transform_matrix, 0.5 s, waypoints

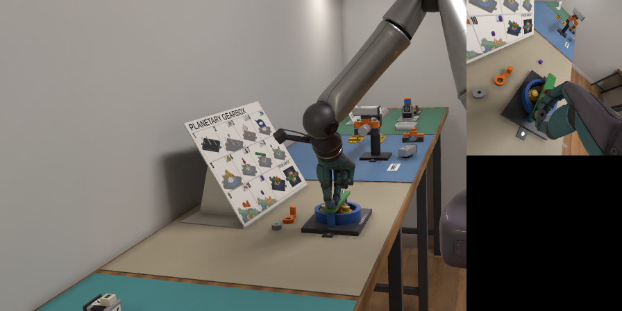R 450 -92 75, 1 1 -100, 16 -99 -1, 17, tips 14 29 124, 24 61 125, 6 60 125, -10 43 56, -22 42 51. Camera -90 1127 467, 54 -82 -20, -84 -53 -8
matrix: 0.987 0.158 0.011 0.450 0.158 -0.987 0.008 -0.092 0.012 -0.006 -1.000 0.075; gripper: 0.017; thumb: 0.014 0.029 0.124; index: 0.024 0.061 0.125; middle: 0.006 0.060 0.125; ring: -0.010 0.043 0.056; little: -0.022 0.042 0.051

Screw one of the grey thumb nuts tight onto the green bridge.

matrix: 0.385 -0.923 0.002 0.451 -0.923 -0.385 0.002 -0.091 -0.001 -0.003 -1.000 0.075; gripper: 0.002; thumb: 0.016 0.040 0.121; index: 0.023 0.057 0.124; middle: 0.006 0.057 0.124; ring: -0.010 0.042 0.056
